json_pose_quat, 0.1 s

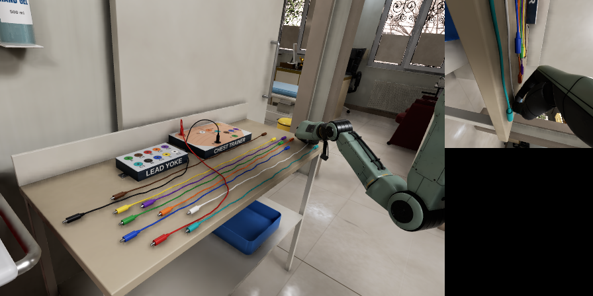R 598 -191 16, 38 -73 -57, 91 40 10, 0, tips 20 45 147, 23 64 149, 8 52 85, -13 48 75. Base. Camera -114 749 424, 76 -52 -40, -53 -85 9
{"arm": {"position": [0.598, -0.191, 0.016], "rotation": [0.411, 0.505, 0.728, -0.216], "gripper": 0.000, "thumb": [0.020, 0.045, 0.147], "index": [0.023, 0.064, 0.149], "middle": [0.008, 0.052, 0.085], "ring": [-0.013, 0.048, 0.075]}, "base": [0.000, 0.000, 0.000]}

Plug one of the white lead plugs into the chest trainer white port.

{"arm": {"position": [0.599, -0.195, 0.016], "gripper": 0.002, "thumb": [0.020, 0.039, 0.148], "index": [0.022, 0.074, 0.150], "middle": [0.008, 0.052, 0.089], "ring": [-0.013, 0.048, 0.079]}}
